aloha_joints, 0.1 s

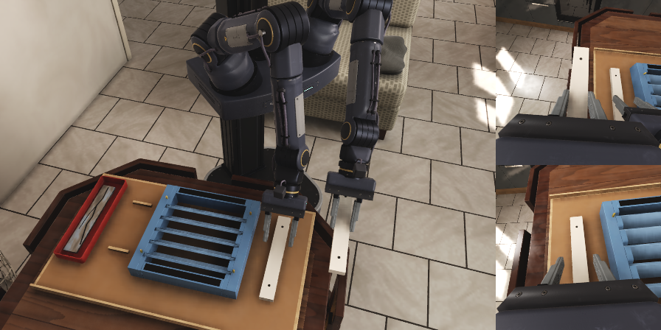R joints -15 63 -28 102 67 -25 -23, 552 -302 825, 45 -44 -78, -71 -71 0, 56. L joints -31 74 -7 65 10 11 -28, 642 -181 912, 47 -47 -74, -70 -71 1, 35. Torso joints 576. Base. Camera 1010 -652 1749, -58 33 -74, 51 86 -2
[-0.535, 1.290, -0.114, 1.128, 0.167, 0.196, -0.492, 0.32, -0.257, 1.104, -0.484, 1.781, 1.173, -0.437, -0.409, 0.51, 0.576, 0.000, 0.000, 0.000]

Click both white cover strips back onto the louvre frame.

[-0.535, 1.290, -0.114, 1.128, 0.167, 0.195, -0.492, 0.23, -0.254, 1.104, -0.482, 1.782, 1.164, -0.438, -0.404, 0.51, 0.576, 0.000, 0.000, 0.000]
